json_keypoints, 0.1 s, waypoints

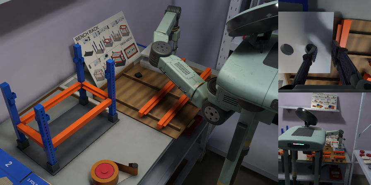R 688 -433 111, 0 0 -100, -100 -9 0, 36. Base. Camera -3 942 1043, 42 -65 -63, -83 -56 2
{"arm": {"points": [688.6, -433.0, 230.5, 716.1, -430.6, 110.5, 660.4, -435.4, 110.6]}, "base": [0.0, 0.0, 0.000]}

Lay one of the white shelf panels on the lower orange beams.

{"arm": {"points": [688.1, -433.4, 232.7, 711.3, -431.2, 112.7, 664.6, -435.3, 112.7]}, "base": [0.0, 0.2, 0.000]}
